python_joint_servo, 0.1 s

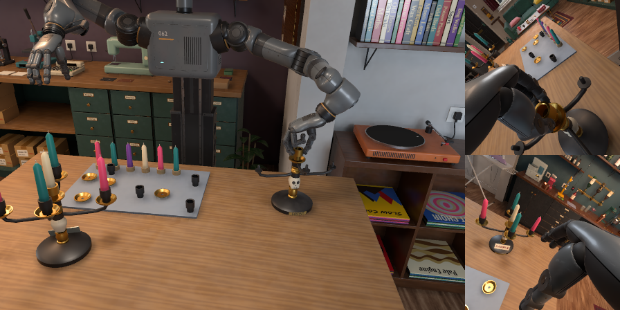R joints 49 118 -46 139 73 -41 66, 522 -299 1254, 15 13 -98, 99 -8 14, 96, tips 17 -13 122, 29 106 123, 6 107 125, -18 107 121. L joints 26 73 -16 76 113 -94 -86, 503 462 1067, -2 -3 -100, -3 100 -3, 24, tips 17 -24 123, 25 -65 125, 6 -64 125, -14 -43 56. Torso joints 795. Camera 1569 350 1557, -89 -8 -44, -11 99 3
right.servo_j([0.855, 2.063, -0.811, 2.424, 1.279, -0.722, 1.150])
right.gripper.move(0.096)
right.move_thumb(0.017, -0.013, 0.122)
right.move_index(0.029, 0.106, 0.123)
right.move_middle(0.006, 0.107, 0.125)
right.move_ring(-0.018, 0.107, 0.121)
left.servo_j([0.447, 1.273, -0.285, 1.327, 1.971, -1.646, -1.495])
left.gripper.move(0.024)
left.move_thumb(0.017, -0.024, 0.123)
left.move_index(0.025, -0.065, 0.125)
left.move_middle(0.006, -0.064, 0.125)
left.move_ring(-0.014, -0.043, 0.056)
torso.move(0.795)

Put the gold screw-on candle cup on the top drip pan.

right.servo_j([0.855, 2.058, -0.810, 2.422, 1.277, -0.726, 1.150])
left.servo_j([0.452, 1.267, -0.290, 1.316, 1.965, -1.647, -1.500])
left.gripper.move(0.010)
left.move_thumb(0.017, -0.026, 0.123)
left.move_index(0.025, -0.064, 0.124)
left.move_middle(0.006, -0.063, 0.124)
